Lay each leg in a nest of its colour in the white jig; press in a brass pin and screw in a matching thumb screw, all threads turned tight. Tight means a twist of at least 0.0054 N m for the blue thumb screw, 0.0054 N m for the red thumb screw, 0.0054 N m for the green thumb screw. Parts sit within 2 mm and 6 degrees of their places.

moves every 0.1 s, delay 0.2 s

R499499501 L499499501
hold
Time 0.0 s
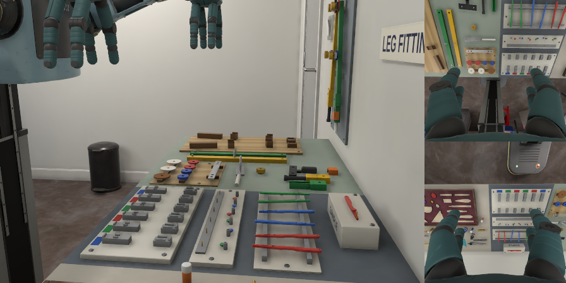C513 R452505399500600500513500599112t519434631i519566631m481566631r481434631e385476374 L495499481500600500487500401112t519566631i519434631m481434631r481566631e464456550

hold
L499500502
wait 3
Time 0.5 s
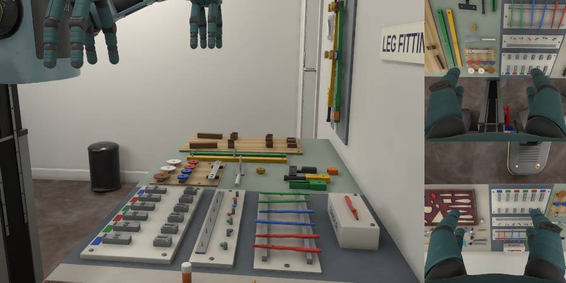C513 R452505399500600500513500599112t519434631i519566631m481566631r481434631e385475374 L495499481500600500487500401112t519566631i519434631m481434631r481566631e464456550

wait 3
R499497502 L499496501
R499490502e501490500 L499490501e500491498
R499480501e501480500 L498480501e500482499
R499472501e500473500 L498473502e500474499
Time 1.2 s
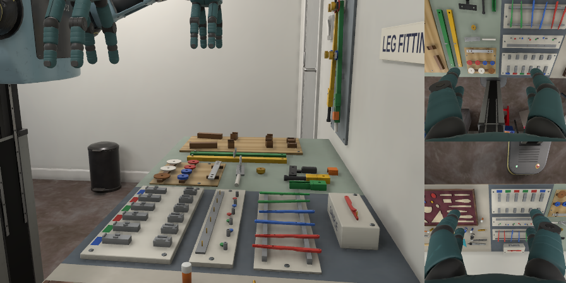C513 R452504399500600500513500599112t519434631i519566631m481566631r481434631e385475374 L495498481500600500487500401112t519566631i519434631m481434631r481566631e464455550

R498470501e501471500 L498470502e500473499
R498471502e500471500 L499472502e500473498
R499478502e500476500 L499478501e500477499
hold
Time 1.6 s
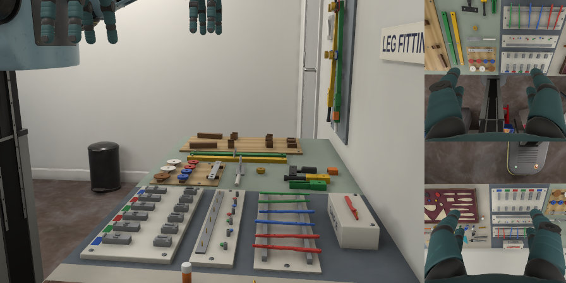C513 R452494399500600500513500599112t519434631i519566631m481566631r481434631e385466374 L495488481500600500487500401112t519566631i519434631m481434631r481566631e464446550

R499495501
hold
hold
hold
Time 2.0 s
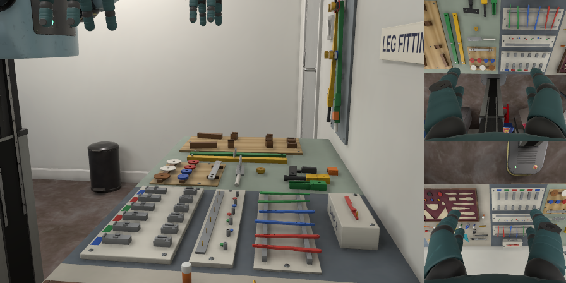C513 R452491399500600500513500599112t519434631i519566631m481566631r481434631e385462374 L495486481500600500487500401112t519566631i519434631m481434631r481566631e464443550

B501500500
L499499502 B508501500
B520501501
B532502501
B540503501
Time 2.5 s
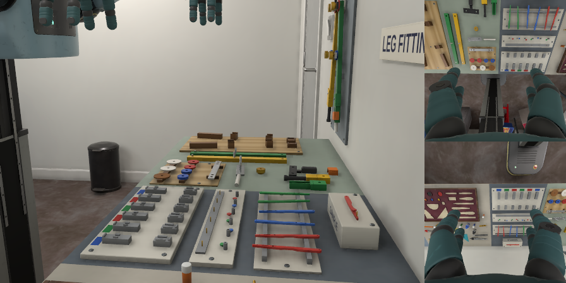C513 R453491399500600500513500599112t519434631i519566631m481566631r481434631e389462374 L496485481500600500487500401112t519566631i519434631m481434631r481566631e468443550

B542503502
B538502502
B530502501
B517501500
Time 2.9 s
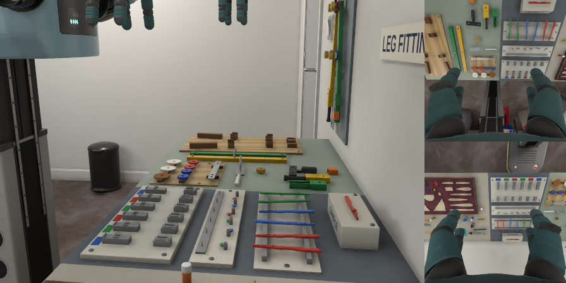C513 R476492398499600500512500599112t519434631i519566631m481566631r481434631e407462373 L518487481499600500488500401112t519566631i519434631m481434631r481566631e485443549

hold
hold
hold
hold
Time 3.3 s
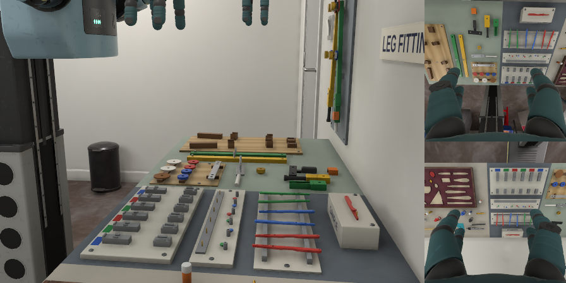C513 R478491398500600500512500599112t519434631i519566631m481566631r481434631e410463372 L521486480500600500488500401112t519566631i519434631m481434631r481566631e489442550

hold
hold
hold
hold
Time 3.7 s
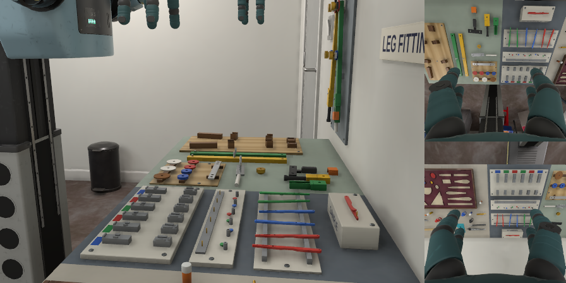C513 R478491398500600500512500599112t519434631i519566631m481566631r481434631e411462372 L521486480500600500488500401112t519566631i519434631m481434631r481566631e489443549

hold
R499500503501499500500
R502504508504496500500
R504508516509492500500
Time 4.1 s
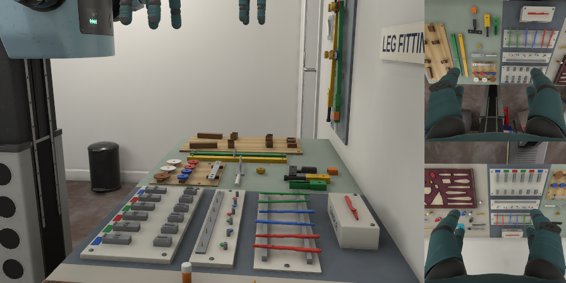C513 R478491398500600500512500599112t519434631i519566631m481566631r481434631e411462372 L520485480500600500488500401112t519566631i519434631m481434631r481566631e489443549

R505511526514488499500
R505514537521484498500
R507515548527481497500
R509514557534479494500
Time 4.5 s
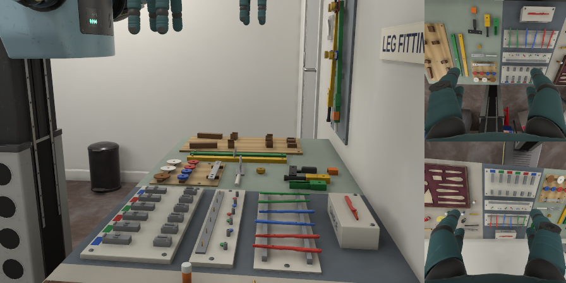C513 R480495405499599515500485599112t519434631i519566631m481566631r481434631e411463372 L521486480500600500488500401112t519566631i519434631m481434631r481566631e489443549

R511511564540480491500
R515505567545484487500
R521497566549491484500
R530490559551500480500
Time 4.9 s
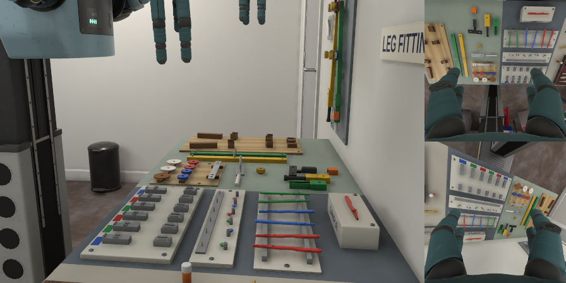C513 R483499424498587549478452585112t519434631i519566631m481566631r481434631e412463372 L521486480500600500488500401112t519566631i519434631m481434631r481566631e489443549

R542487545549512478500
R556488526543526480500
R568492505535539487500
R577497486527549496500
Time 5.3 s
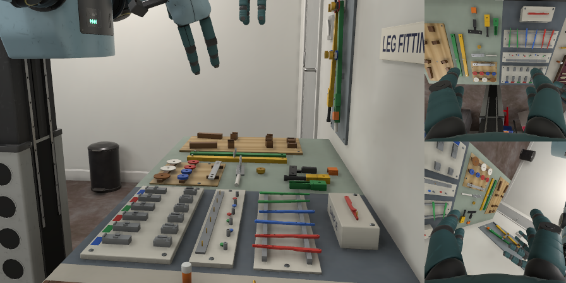C513 R494495444513546588463420547112t519434631i519566631m481566631r481434631e414465372 L521486480500600500488500401112t519566631i519434631m481434631r481566631e489443549

R580504470522555507500
R576514458518559517500
R566528448516560525500
R549545441513560531500
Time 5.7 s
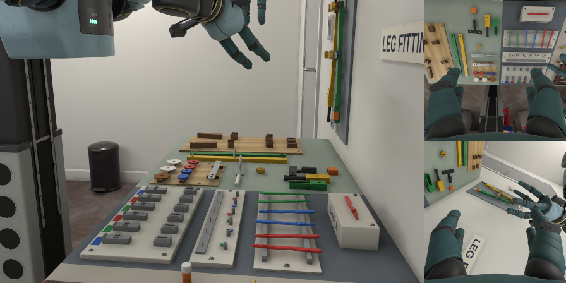C513 R521493439561518577484407534112t519434631i519566631m481566631r481434631e418466373 L521486480500600500488500401112t519566631i519434631m481434631r481566631e489443549

R527562438510559536500e520504502
R503575439505557541500e521504503
R480583444495550546500e525506504
R468578452479532547500e530506506
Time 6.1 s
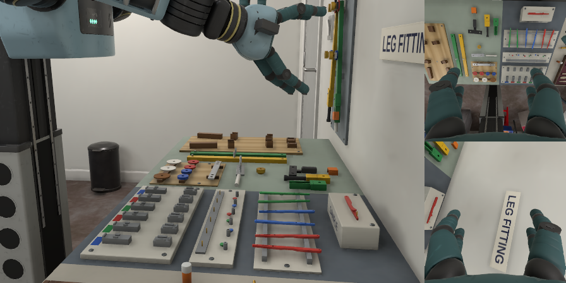C513 R538513416587543521542410510112t519434631i519566631m481566631r481434631e424466373 L521486480500600500488500401112t519566631i519434631m481434631r481566631e489442549

R471560465468506544500e532507508 Le500501499
R482540478466484538500e531508510
R491527488470471533500e531509511
R495521495475465530500e528510511
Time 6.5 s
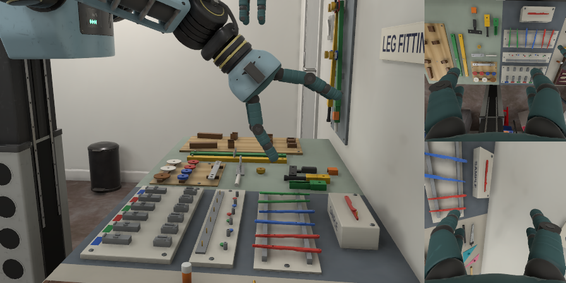C513 R530535402562578488579440515112t519434631i519566631m481566631r481434631e433469376 L521486480500600500488500401112t519566631i519434631m481434631r481566631e489443549

R495517501480463528500e525511511
R494516505485463526500e523511511
R492515509490463525500e521511511
R491514511494464523500e520512511
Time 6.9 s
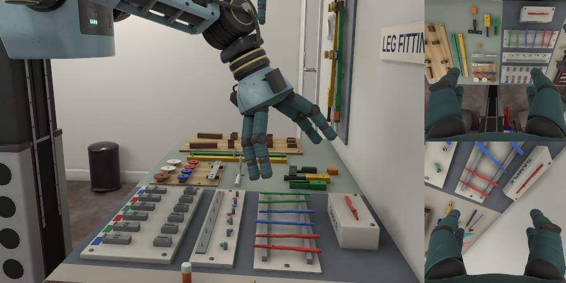C513 R528543399538591483578479560112t519434631i519566631m481566631r481434631e441472379 L521486480500600500488500401112t519566631i519434631m481434631r481566631e489442549

R491512513498465521500e516512510
R491511515501468518500e515513510
R491509515502470516500e512512509
R491508514503473513500
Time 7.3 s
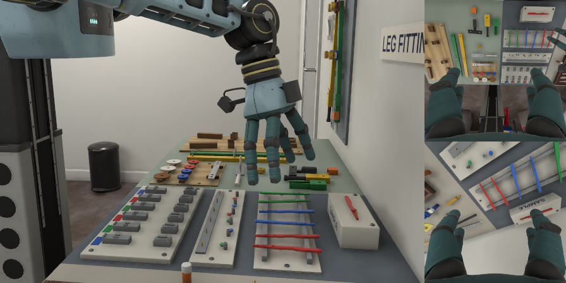C513 R525548403519598488548501588112t519434631i519566631m481566631r481434631e446476382 L521486480500600500488500401112t519566631i519434631m481434631r481566631e489442549

R492506513504477511500
R493504512504481509500
R494503510504485507500
R496502508503489505500
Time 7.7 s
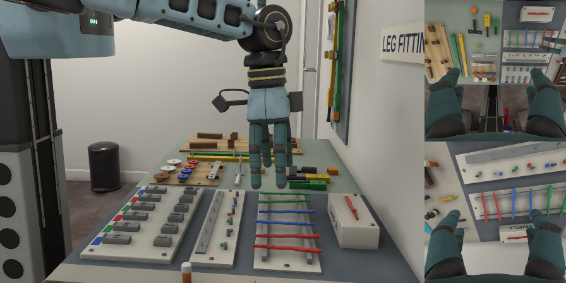C513 R522551407506600496519503598112t519434631i519566631m481566631r481434631e449478384 L521486480500600500488500401112t519566631i519434631m481434631r481566631e489443549

R497501505502493503500
hold
hold
hold
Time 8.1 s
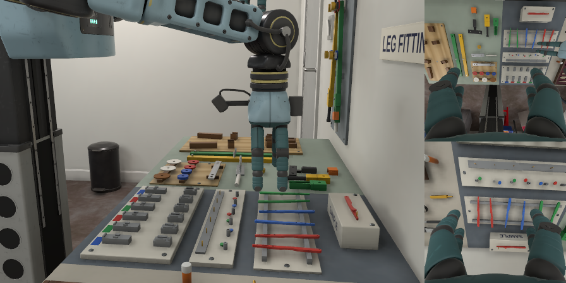C513 R521552410500600500506500600112t519434631i519566631m481566631r481434631e450479385 L521486480500600500488500401112t519566631i519434631m481434631r481566631e489443549

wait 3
R498498502
hold
R498498502
hold
hold
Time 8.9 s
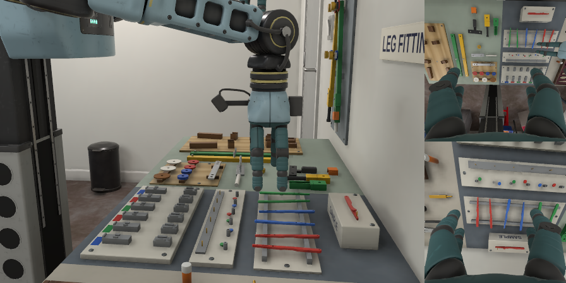C513 R521552410500600500506500600112t519434631i519566631m481566631r481434631e450479385 L521486480500600500488500401112t519566631i519434631m481434631r481566631e489443549

R499503501t500507500i500493500m500493500r500507500 L496500518
R499506501t500512500i500488500m500488500r500512500 L493500535
R499509502t500512500m500488500r500512500 L489500552
R499509503500500500500t500511500i500489500m500489500r500511500 L487499561
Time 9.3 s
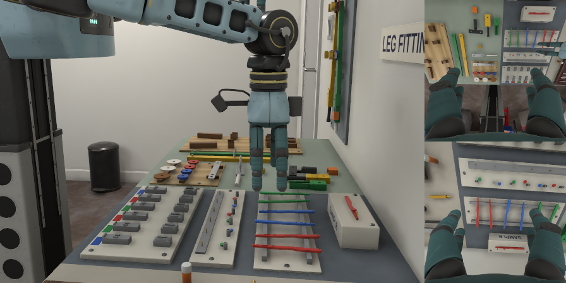C513 R521553410500600500506500600104t519440631i519560632m481560632r481440632e450479385 L520486484500600500488500401112t519566631i519434631m481434631r481566631e489442554

R499510502t500511500i500489500m500489500r500511500 L486499566
R499510501t500511495i500489498m500489497r500511497 L486499566
R499510500t500511489i500489492m500489492r500511492 L487499561
R499510501t500517482i500488486m500487486r500513486 L489499553
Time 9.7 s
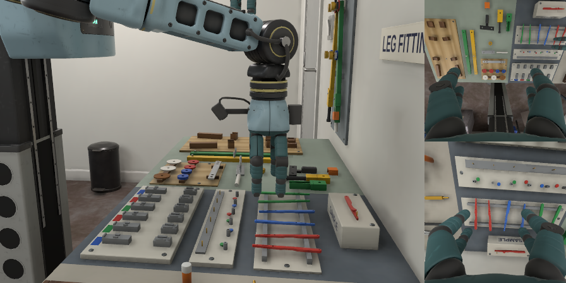C513 R521556410500600500506500600076t519455631i519547631m481547631r481453631e451481386 L516486505501600499488499401112t519566631i519434631m481434631r481566631e487443576

Rt500514485i500484483m500485483r500515483 L492500536
Rt500511489i500487486m500487486r500513486 L495500519
R499501500t500508494i500490490m500490490r500510490
Rt500508497i500492494m500491494r500509494
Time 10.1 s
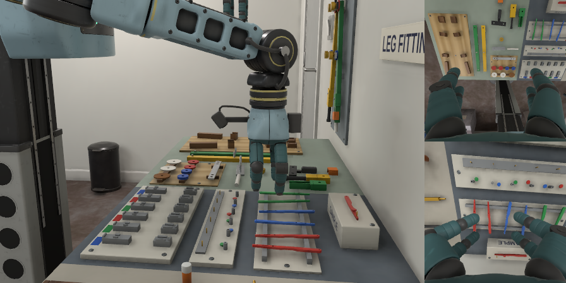C513 R521559411500600500506500600040t519473612i519529614m481529614r481471614e451482387 L513486519500600500488500401112t519566631i519434631m481434631r481566631e483445588

Rt500509498i500492496m500492496r500508496
Rt500506499i500491498m500491498r500509498
Rt500505499i500494499m500494499r500506499
Rt500503500i500494500m500495500r500505500
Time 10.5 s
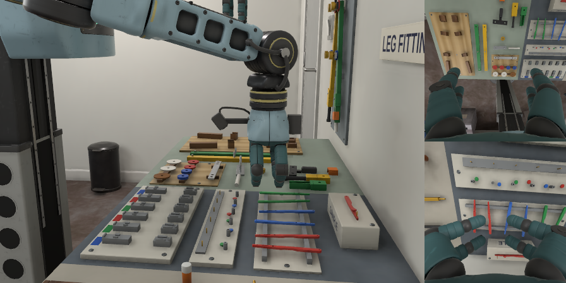C513 R521559410500600500506500600021t519482609i519520609m481520609r481480609e451482387 L513486519500600500488500401112t519566631i519434631m481434631r481566631e483445588

Rt500502499i500498499m500498499r500502499 L498499502
Rt500504497i500494496m500494496r500506496 L498499502
Rt500502499i500497498m500498499r500502499
Rt500503498i500495497m500495497r500505497
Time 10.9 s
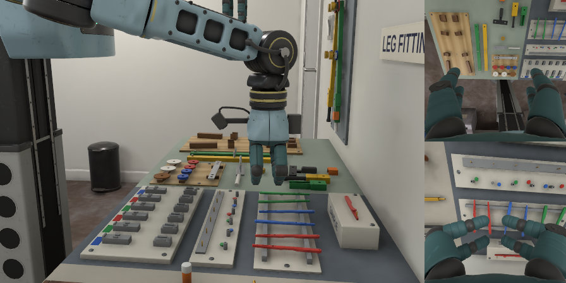C513 R521559410500600500506500600013t519486607i519515608m481515607r481485607e451482387 L513486519500600500488500401112t519566631i519434631m481434631r481566631e483445588

Rt500498502i500501502m500501502r500499502
Rt500498502
hold
R502504499
R507514496
R514527492
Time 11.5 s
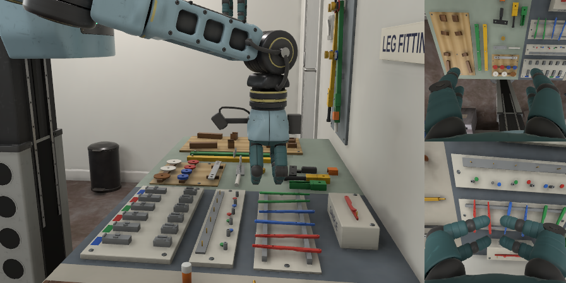C513 R521559410500600500506500600013t519485609i519515609m481515609r481485609e451482387 L513486519500600500488500401112t519566631i519434631m481434631r481566631e483445589

R520537489
R520541489
R516539491
R510529494
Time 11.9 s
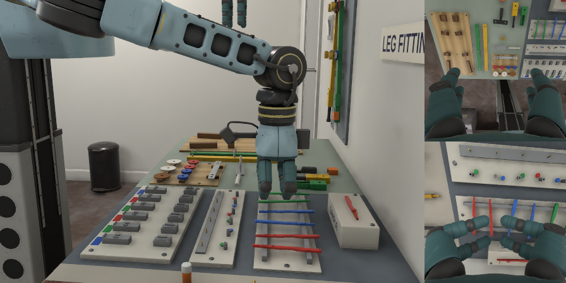C513 R526568407499600500506500600014t519485609i519515609m481515609r481485609e457488393 L513486519500600500488500401112t519566631i519434631m481434631r481566631e483445589

R504516497 L498499501
R501506500
hold
hold
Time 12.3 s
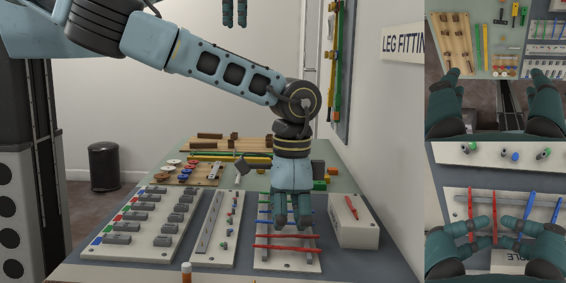C513 R530578405499600500506500600014t519485609i519515609m481515609r481485609e460492398 L513486519500600500488500401112t519566631i519434631m481434631r481566631e483445589

hold
R500503500
R500506500500499499500
R500508501
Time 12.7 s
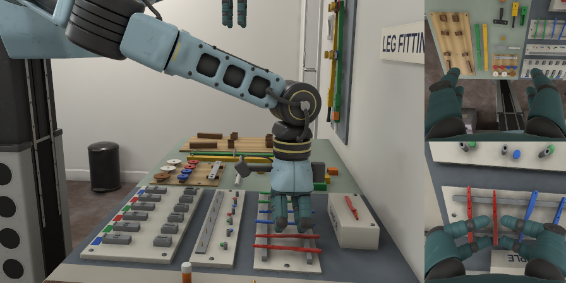C513 R530578405500600500506500600014t519485609i519515609m481515609r481485609e460492399 L513486519500600500488500401112t519566631i519434631m481434631r481566631e483445589

R499508501
R498505500500500500500
hold
R499500501
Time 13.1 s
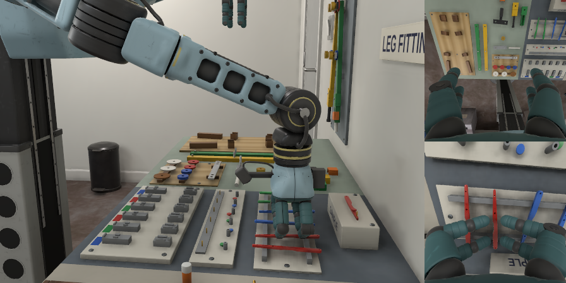C513 R530581405500600500505500600014t519485609i519515609m481515609r481485609e460493400 L513486519500600500488500401112t519566631i519434631m481434631r481566631e483445589

Rt500505500i500495500m500495500r500505500
hold
Rt500505500i500495500
Rt500505500i500495500m500495500r500505500
Rt500505500i500495500m500495500r500505500
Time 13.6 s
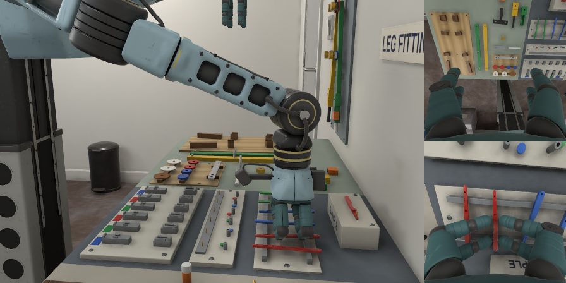C513 R530581405500600500505500600006t519489609i519511609m481511609r481489609e460494400 L513486519500600500488500401112t519566631i519434631m481434631r481566631e483445589

Rt500505500i500495500m500495500r500505500
Rt500501499i500499499m500499499r500501499
Rt500502497i500496496m500497497r500503497
Rm500496496r500504496
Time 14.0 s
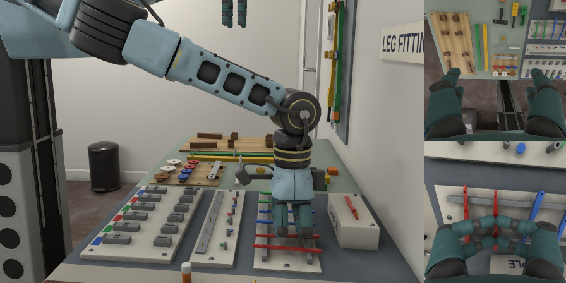C513 R530581405500600500505500600000t519493610i519508610m481507610r481493610e460493400 L512485520500600500488500401112t519566631i519434631m481434631r481566631e483445589

Rt500505497i500493496m500494496r500506496
R498498501i500493496
R495492503m500493496r500507496
R491485507t500506496i500492494m500492495r500507495
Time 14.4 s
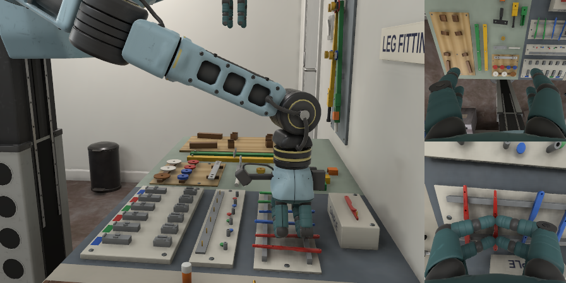C513 R530581406500600500505500600000t519493609i519508609m481508609r481493609e460493400 L513486519500600500488500401112t519566631i519434631m481434631r481566631e483445589

R479482516500501500500
R466484526t500506495i500490492m500491493r500509493
R456488535500502500500
R450491540501502500500
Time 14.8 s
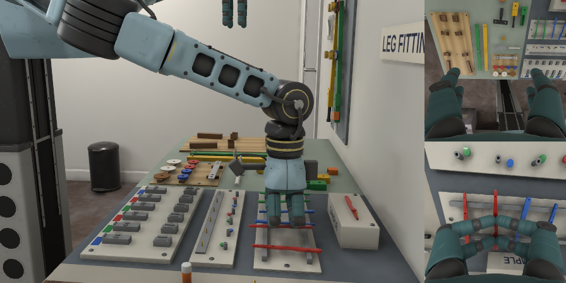C513 R523576411501600500506500600000t519493609i519508609m481508609r481493609e456491393 L513486519500600500488500401112t519566631i519434631m481434631r481566631e483445589

R448494543501502501500e479493482
R447496543501502501500
R446498543501502501500
R446499543501503501500
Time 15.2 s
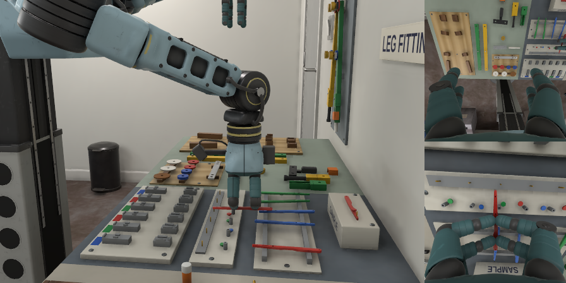C513 R506574425501600500508500600000t519493609i519508609m481508609r481493609e448488386 L512485519500600500488500401112t519566631i519434631m481434631r481566631e483445589

R446500544
R447501543500502501500
R449503542500502501500
R452505539
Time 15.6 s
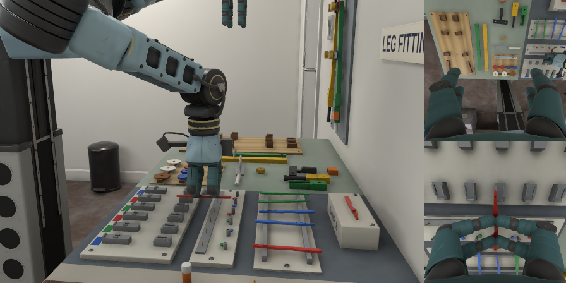C513 R490574437501600500511500599000t519493609i519508609m481508609r481493609e443489384 L512485519500600500488500401112t519566631i519434631m481434631r481566631e483445589

R460508533501502500500e502511506
R469510525
R482508515
R491504507
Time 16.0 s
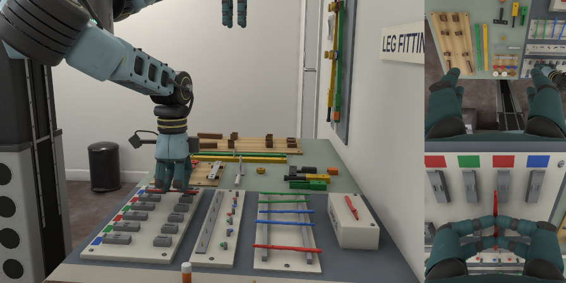C513 R476577449501600500513500599000t519493609i519508609m481508609r481493609e443493386 L513486520500600500488500401112t519566631i519434631m481434631r481566631e483445588

hold
R498500500500500501500
R499500500
hold
